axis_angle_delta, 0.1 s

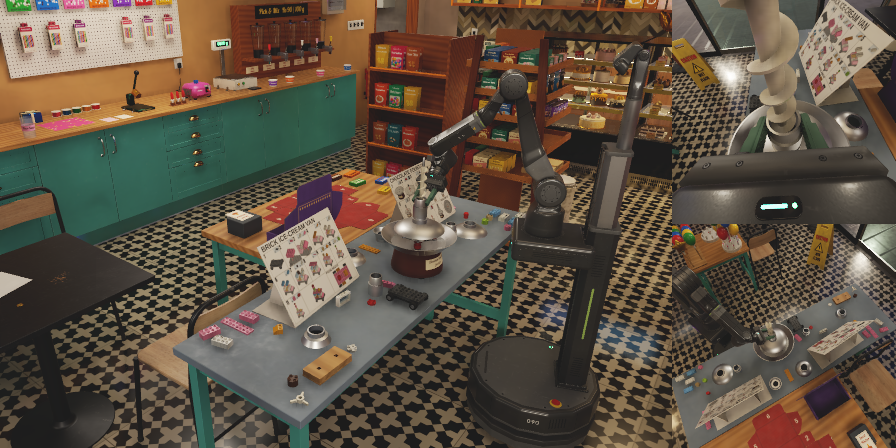R 531 171 291, 29 77 -57, 94 -35 0, 47. Base. Camera 262 2199 1093, 26 -87 -41, -96 -29 0

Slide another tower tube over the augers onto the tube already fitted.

position: 0.0 0.0 -1.0; rotation: 0.53 -0.19 -0.83 0.1; gripper: 3.7
base: 0.0 0.0 0.0
